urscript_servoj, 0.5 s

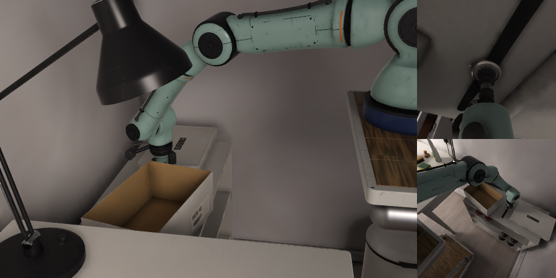R joints 17 94 -6 49 9 38 115, 859 -343 9, 0 0 -100, 66 -75 0, 0. Camera 469 877 703, 18 -90 -40, -98 -19 -2
servoj([0.2933, 1.6322, -0.1022, 0.8605, 0.1654, 0.6556, 1.9996])
rq_move(255)

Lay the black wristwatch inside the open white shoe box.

servoj([0.2827, 1.5349, -0.1142, 0.9715, 0.1884, 0.6431, 1.9799])
